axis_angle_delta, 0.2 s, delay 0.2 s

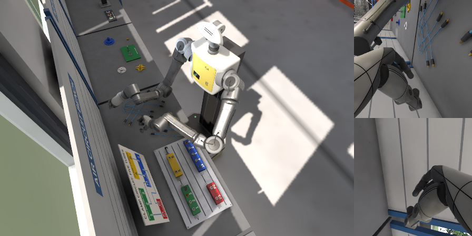R 686 -323 189, 14 -69 -71, 98 19 0, 14, tips 16 30 122, 18 72 123, 7 47 80, -11 44 71. L 642 -38 175, 64 -30 -71, 43 90 0, 14, tips 16 -29 122, 18 -72 124, 7 -47 80, -11 -44 71. Base. Camera 890 684 1406, -34 -43 -84, -78 62 0

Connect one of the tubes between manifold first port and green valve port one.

right position: 0.0 0.0 0.0; rotation: 0.60 -0.80 0.00 0.1; gripper: 1.4; thumb: 0.0 0.0 0.0; index: 0.0 0.0 0.0; middle: 0.0 0.0 0.0; ring: 0.0 0.0 0.0
left position: -4.7 1.7 -3.3; rotation: 0.00 0.02 -1.00 7.0; gripper: 1.4; thumb: 0.0 0.0 0.0; index: 0.0 0.0 0.0; middle: 0.0 0.0 0.0; ring: 0.0 0.0 0.0
